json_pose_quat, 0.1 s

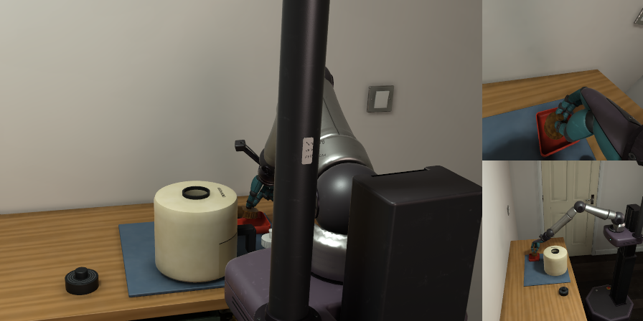R 787 -138 89, 32 32 -89, 70 -71 0, 8, tips 15 35 124, 24 60 125, 7 55 125, -10 43 56, -22 42 51. Base. Camera -693 472 778, 88 -34 -33, -35 -93 3
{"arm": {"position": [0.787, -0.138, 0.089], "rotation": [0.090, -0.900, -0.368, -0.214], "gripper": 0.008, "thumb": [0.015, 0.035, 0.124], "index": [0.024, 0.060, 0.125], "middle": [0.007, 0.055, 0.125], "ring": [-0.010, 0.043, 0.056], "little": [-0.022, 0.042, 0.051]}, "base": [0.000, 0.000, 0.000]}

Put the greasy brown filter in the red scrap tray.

{"arm": {"position": [0.786, -0.137, 0.090], "gripper": 0.000, "thumb": [0.016, 0.044, 0.121], "index": [0.022, 0.054, 0.123], "middle": [0.006, 0.052, 0.123], "ring": [-0.011, 0.042, 0.056], "little": [-0.021, 0.041, 0.051]}}
